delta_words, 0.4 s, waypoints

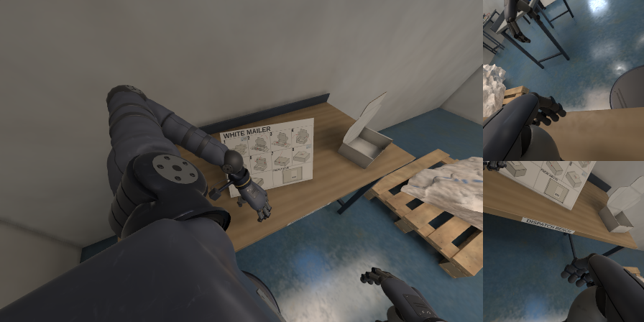R 335 542 4, -1 100 -6, 16 6 99, 71, tips 15 4 125, 21 90 125, 4 90 125, -13 90 121, -27 92 108. L 32 566 253, -7 100 5, -82 -9 56, 73, tips 15 -3 125, 21 -90 125, 4 -91 125, -13 -91 122, -27 -93 108. Base. Head 54 49. Camera 1473, 0 75 66, 100 0 0

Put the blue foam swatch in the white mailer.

R left 1t500500500i500500500m500501500r500500500l500500500 L left 1 open 1t500500500i500500500m501500500r500500500l500500500 B500500635 E499500
